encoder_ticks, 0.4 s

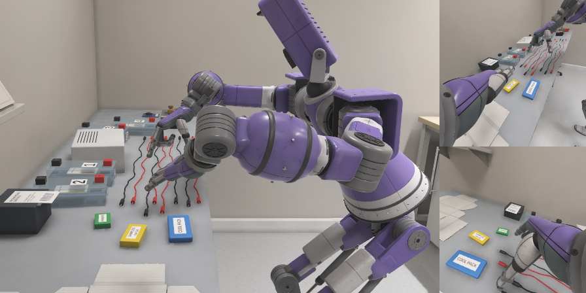R joints 120 34 -75 115 58 -77 91, 542 19 163, 2 41 -91, 100 -4 0, 72, tips 15 -12 123, 16 105 124, 6 44 75, -10 40 66. L joints 120 68 -71 69 124 -89 -32, 518 359 172, -29 -29 -91, -70 71 0, 30, tips 56 -104 75, 27 -144 97, 4 -153 102, -18 -145 98. Torso joints 313. Base. Camera 643 1194 518, -19 -94 -27, -98 19 4
3415,2431,1195,3354,2702,1167,3089,72,15,-12,123,16,105,124,6,44,75,-10,40,66,3411,2819,1241,2833,3461,1035,1682,30,56,-104,75,27,-144,97,4,-153,102,-18,-145,98,313,0,0,2048

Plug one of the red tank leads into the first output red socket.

3413,2427,1194,3343,2703,1171,3083,72,15,-12,123,16,106,124,6,43,75,-10,40,66,3411,2810,1240,2816,3460,1032,1675,29,56,-104,75,27,-143,97,4,-153,102,-18,-145,98,313,19,10,2015
